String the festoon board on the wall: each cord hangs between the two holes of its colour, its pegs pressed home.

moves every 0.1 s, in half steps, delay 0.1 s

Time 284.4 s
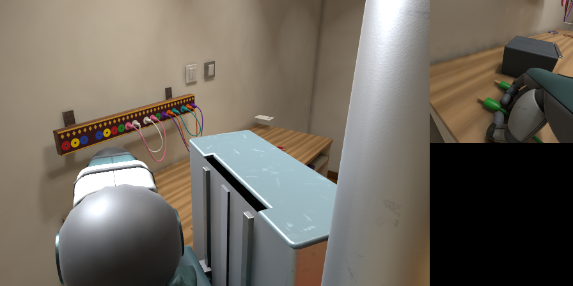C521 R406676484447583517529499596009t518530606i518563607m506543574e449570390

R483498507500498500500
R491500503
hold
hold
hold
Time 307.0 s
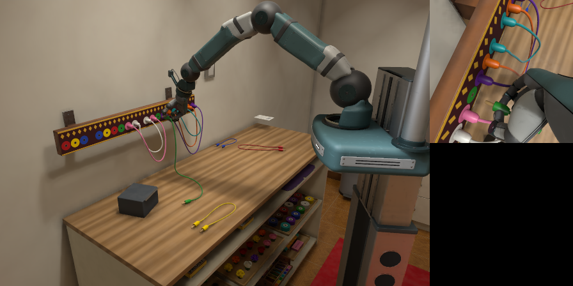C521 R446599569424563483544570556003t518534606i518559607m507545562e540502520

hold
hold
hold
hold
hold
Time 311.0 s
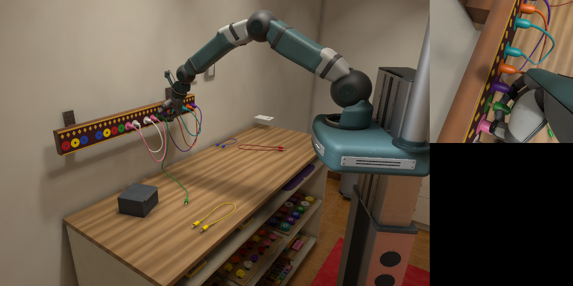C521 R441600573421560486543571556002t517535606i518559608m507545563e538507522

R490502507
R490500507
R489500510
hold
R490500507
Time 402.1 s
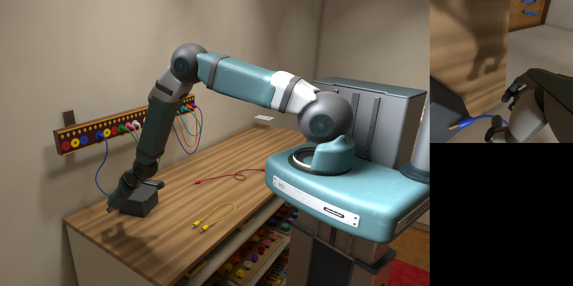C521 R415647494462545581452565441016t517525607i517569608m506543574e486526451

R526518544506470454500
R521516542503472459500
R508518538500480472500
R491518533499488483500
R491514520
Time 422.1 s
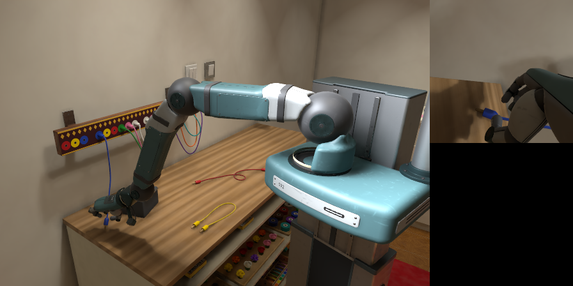C521 R402667487481589542402478501015t517526607i517568608m507543574e481551450

R493530526
R498516520499502498500
hold
hold
hold
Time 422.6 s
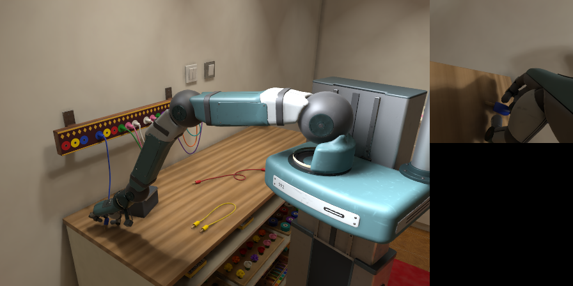C521 R401672491486590540402483503015t517526607i517568608m507543574e482556451

hold
R500502503t500504500i500497500
Rt500505500i500495500
R500504503500500500500
Ri500495500
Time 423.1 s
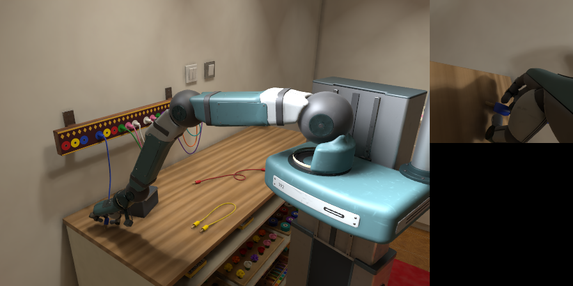C521 R401672491485590540402483503011t517528607i517566608m507543574e482556451

Ri500495500
Rt500502500i500495500
Rt500503500i500495500
Rt500501500i500499500
Rt501502498i501497498m500500499
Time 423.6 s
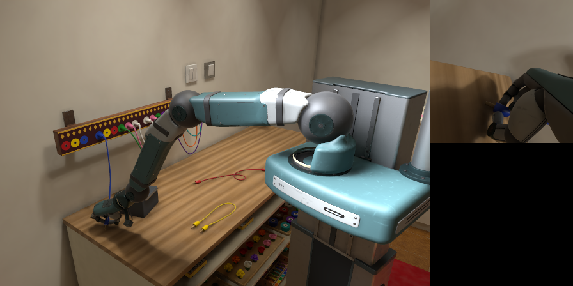C521 R401672491486590541402483503004t517532607i518559608m507543574e482556451

Rt501506496i501493496m500500497
Rt501510495i502490494
Rm500500497
R501496502t501510496i502490495m500500497
R501474502m500500497
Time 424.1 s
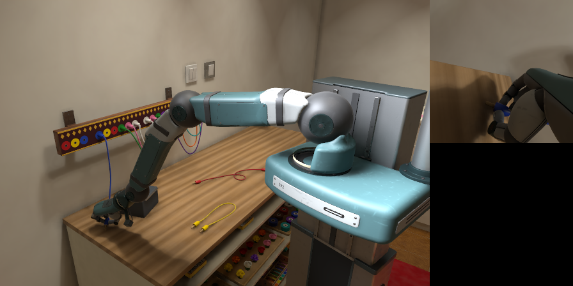C521 R401672491486590541402483503002t518533606i518558607m507543571e482556451

R500446500497502503500m500500497
R508426494484516508500m500500497
R520418486467530514500
R526424484457538517500i502489494m500500497
R529436482453542518500
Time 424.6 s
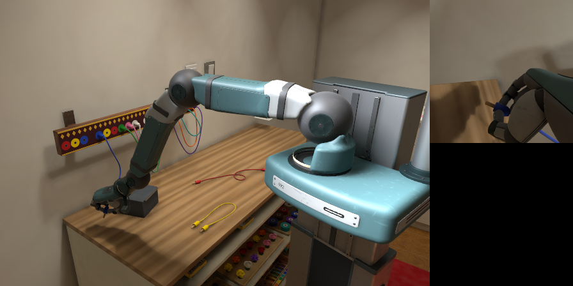C521 R403657489484594531404478516002t518533606i519558608m507543566e483540451

R529444482453542518500
R529448482454544520500m500501498
R530448480454544520500
R532450479454544520500
R532452479454544520500
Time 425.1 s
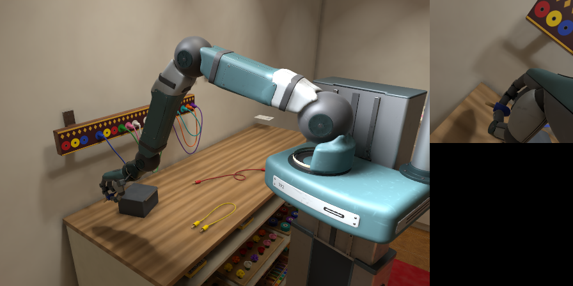C521 R411641482472596498423479561003t518533606i518558608m507544563e487521450

R530450480456542518500
R524436483461536516500
R517422489466530512500
R501410502468528505500
R486408517466530502500
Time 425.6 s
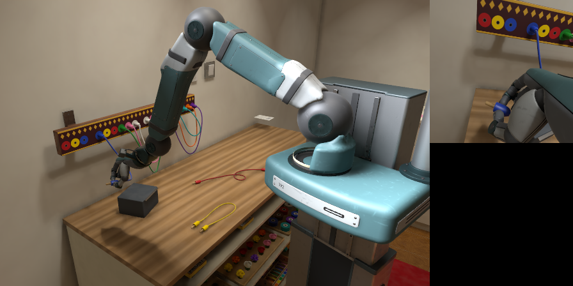C521 R417624477452585477452497588003t518533606i518558608m507544563e495505447

R476432527460538502500
R473462533457544501500
R471474534456546500500
R471474534456548500500
R471474537458552499500
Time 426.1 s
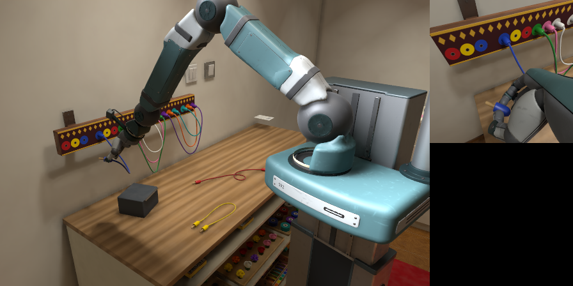C521 R411607483440573467486531594003t518533606i518558608m507544563e501497445

R469478538459552497500
R468480537462552498500
R467482535465552498500
R456488541469548497500
R444496549476540496500
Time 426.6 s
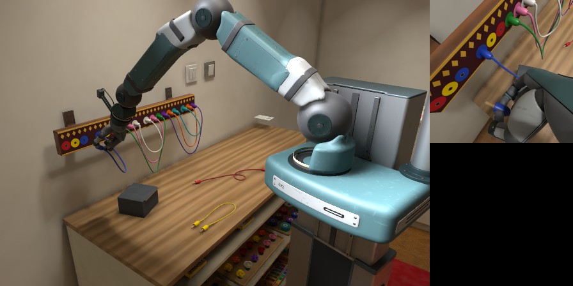C521 R402600492426562474528563572003t518533606i518558608m507544563e498501447

R446506544486524499500
R458510534494512499500
R480506519
hold
hold
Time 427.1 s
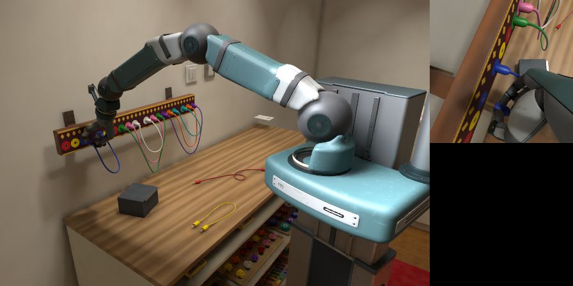C521 R390600502423561482543570557003t518533606i518558608m507544563e491515452

hold
R498504501
hold
hold
R500502500499502498500
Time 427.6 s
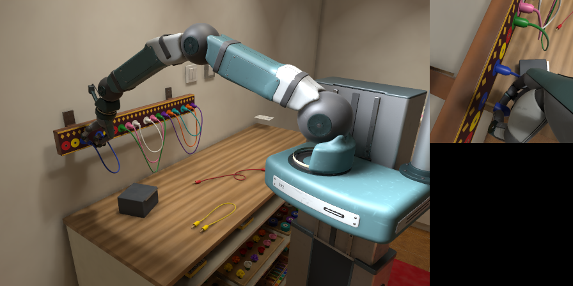C521 R390600502423561482543570557003t518533606i518558608m507544563e491515452

R498502501496504498500
R495504504
R494504505499502498500
R494502505
R494502505
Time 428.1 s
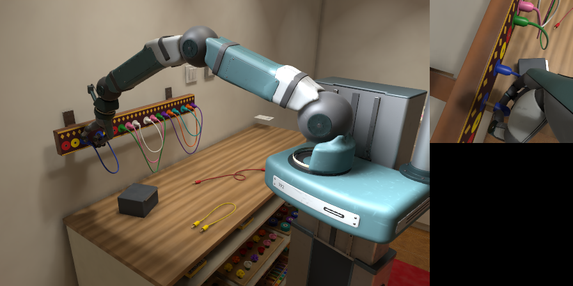C521 R389600502423562483545571555003t518533606i518558608m507544563e490517452

R495502504
R498500504
hold
R500500503
R500500503
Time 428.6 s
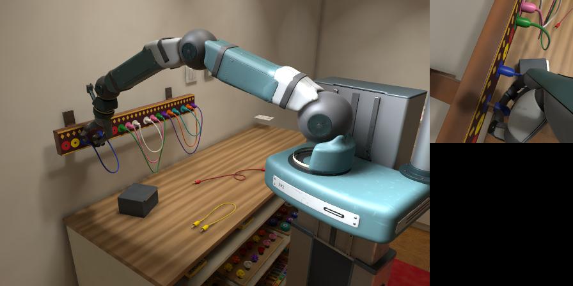C521 R388600503423562483545571555003t518533606i518558608m507544563e490519453

R500500503
R500500503
hold
hold
hold
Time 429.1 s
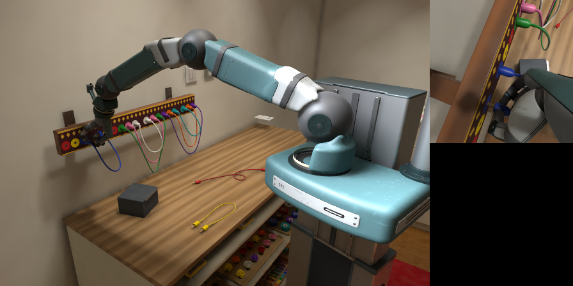C521 R389600503423562483545571555003t518533606i518558608m507544563e490519453

hold
Rt501513493i503486492m500501500
Rt503521487i505479486m500501501
R500500503t503525483i506476482
R498500504t503526483
